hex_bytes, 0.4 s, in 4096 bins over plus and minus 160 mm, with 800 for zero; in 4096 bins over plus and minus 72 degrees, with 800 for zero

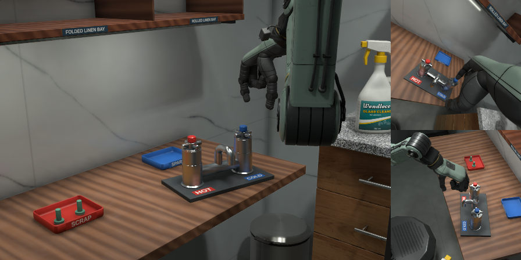R 153 268 1161, 0 100 0, -53 0 85, 45, tips 19 12 149, 20 101 150, 8 52 89, -13 48 80. Camera 517, 0 29 96, 100 1 0

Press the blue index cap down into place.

done
